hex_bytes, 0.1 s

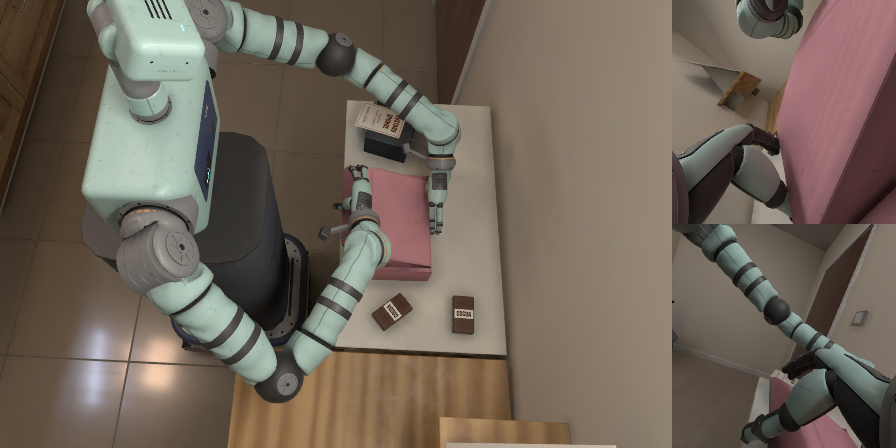R 30 1093 538, -32 78 53, 33 -44 84, 76, tips 21 -6 104, 17 83 106, 3 83 106. L 233 1194 516, 4 95 -31, 3 31 95, 79, tips 12 6 104, 16 -85 105, 3 -85 106. Base. Camera 1250, 0 92 38, 100 -1 0

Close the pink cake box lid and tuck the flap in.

7EB7EC81C7F375976314D800800800800800800800800800800800800800800800021800800800800800800800800800800800800
